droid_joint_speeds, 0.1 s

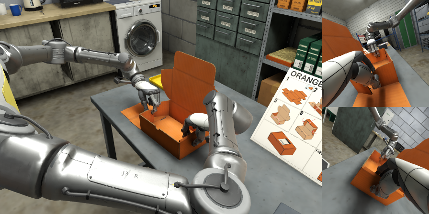R joints 57 53 -56 96 116 -59 -58, 615 -129 55, -2 23 -97, -12 97 23, 11, tips 16 36 133, 25 63 134, 6 63 134, -11 48 61. L joints 49 57 -55 101 127 -41 -47, 587 103 51, -14 -50 -86, -29 85 -44, 0, tips 19 -45 122, 19 -62 124, 7 -48 68, -11 -47 60. Torso joints 671. Base. Camera 155 -675 667, 44 71 -55, 84 -54 -3

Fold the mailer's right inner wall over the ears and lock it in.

[0.11, 0.00, -0.14, 0.09, -0.20, 0.00, 0.20, 1.00, 0.000, -0.135, 0.050, 0.001, 0.045, 0.015, -0.004, 0.040, 0.016, 0.000, 0.000, 0.000, 0.00, 0.00, 0.00, 0.00, 0.00, 0.00, 0.00, 1.00, 0.000, -0.010, 0.000, 0.000, 0.000, 0.000, 0.000, 0.000, 0.000, 0.000, 0.000, 0.000, 0.000, 0.000, 0.000, 0.00]
